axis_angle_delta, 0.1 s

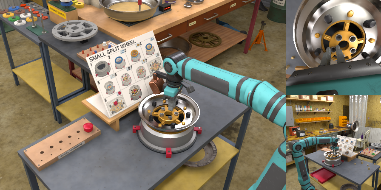R 514 104 107, 0 0 -100, -58 82 0, 18. Base. Camera -378 736 986, 70 -38 -60, -46 -89 2

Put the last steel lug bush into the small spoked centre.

position: -0.1 0.0 -1.1; rotation: 0.38 0.93 0.01 0.1; gripper: 0.8
base: 0.0 0.0 0.0
